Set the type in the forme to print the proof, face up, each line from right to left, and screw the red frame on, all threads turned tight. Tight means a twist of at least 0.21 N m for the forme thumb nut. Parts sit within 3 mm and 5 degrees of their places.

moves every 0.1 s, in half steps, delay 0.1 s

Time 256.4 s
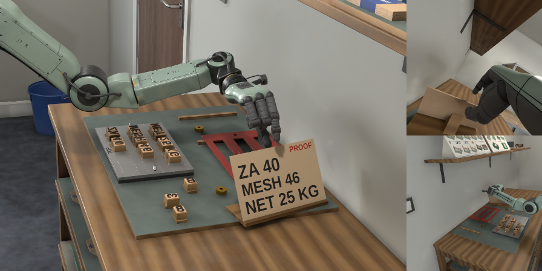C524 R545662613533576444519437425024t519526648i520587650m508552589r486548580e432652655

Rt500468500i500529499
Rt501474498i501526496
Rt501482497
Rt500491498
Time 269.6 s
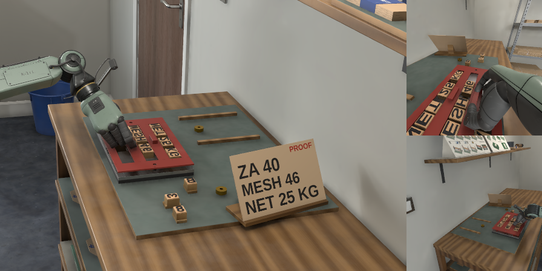C524 R459692662551585515529499404020t523528629i523582631m508554576r486552568e344647637

hold
R500498498
hold
hold
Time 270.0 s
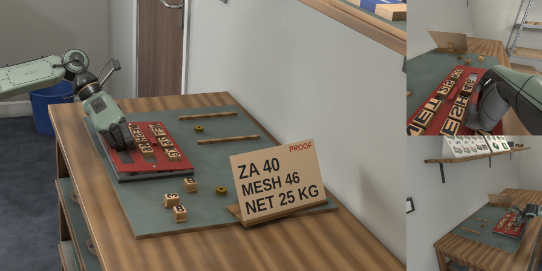C524 R459693662549586514529500404020t523528629i523582631m508554576r486552568e345647638

hold
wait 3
R502500500493500519500
R504502499487500536500
R504504501485502540500
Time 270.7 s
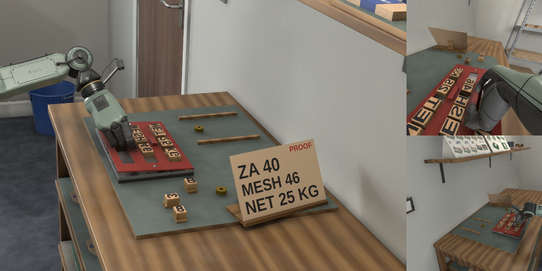C524 R459693662540591511529499404020t523528629i523582631m508554576r486552568e348648639

R504506501487502540500
R504504499490500532500
R502502500493500521500
R502502500496500513500
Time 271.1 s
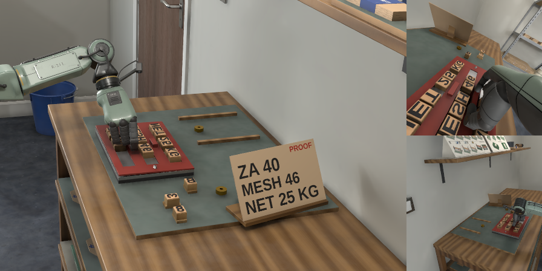C524 R459695662517599503529498404020t523528629i523582631m508554576r486552568e360648647

hold
hold
R500502498t502511497i502488495
R500504498t501504499i501496499
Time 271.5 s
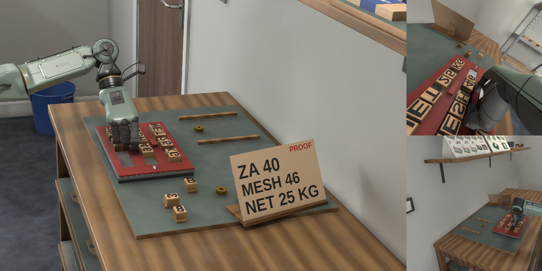C524 R459695662513599502529498404020t523528629i523582631m508554576r486552568e363648648

Rt500499500i500501500
R502502500
R502500500t500499500i500501500
Rt500499500
R500498500t500497500i500503500
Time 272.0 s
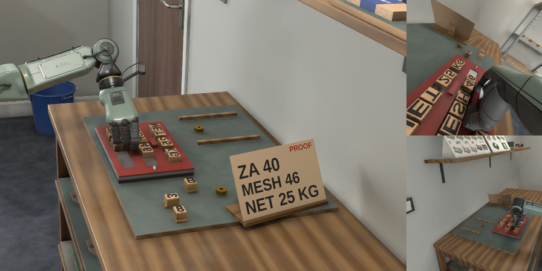C524 R459695662513599502529498404023t523527630i523583632m508554576r486552568e363648648

R500496500t499493501i499508499m500499504r500498503
R500486500t498491505i498509502m500498508r500497507
R500472500t498496504i498505502m500498509r500497508
R500456500t499500500m500500507r500499507
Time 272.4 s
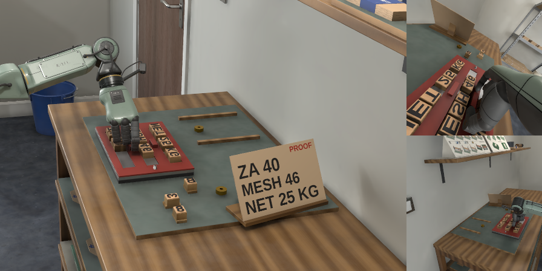C524 R459694662513599502529498404032t522520631i522591632m508552580r486550571e363648648

R500450500m500501505r500499505
R500458500m500501504r500500503
R500472500t500501500r500500502
R500486500
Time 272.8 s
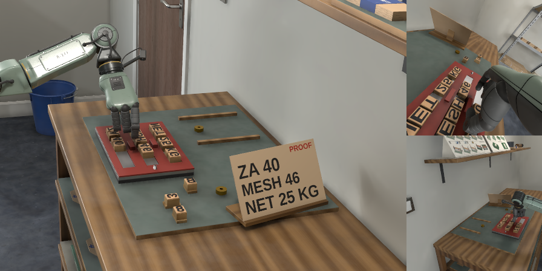C524 R459684662513599502529498404033t521520632i521592633m508552588r486548579e365648649

hold
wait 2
Rt501498503i500504505m499500505
Rt502489512i502514514m499502524
Rt501478516i506525515m498526549
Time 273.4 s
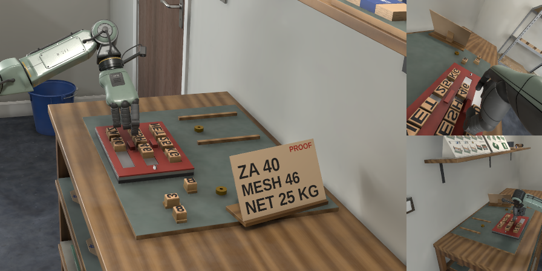C524 R459682662513599502529498404034t521520633i521593635m508552591r486549580e365648649

Rt496471511i506523510m500564552
Rt498479504i507516502m501561533
Rt498489499i505506500m502544510
Rt500496499i503503499m501520500
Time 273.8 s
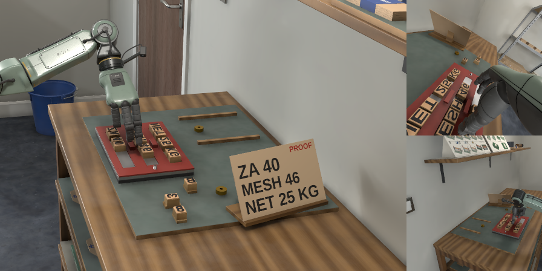C524 R459682662513599502529498404105t520491648i527622650m507606650r486549580e365648649

hold
hold
R502494502500498500500t500502501i501500500m500499500
R507492505498494500500t500505502i501497500m500494500
